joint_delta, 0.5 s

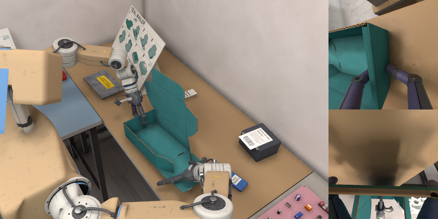R joints 99 43 -119 91 -27 27 -26, 457 -157 34, 6 68 -73, -100 9 0, 126, tips 0 -102 126, 0 102 129. L joints 94 26 -103 68 -57 31 45, 485 133 34, -5 -54 -84, 7 84 -54, 5, tips 0 14 143, 0 -7 145. Torso joints 417. Base. Camera -59 -659 1019, 47 56 -68, 78 -62 3

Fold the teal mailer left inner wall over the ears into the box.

R506512497503495508493500t500509507i500482512 L568352435462387421567495t500490497i500525482
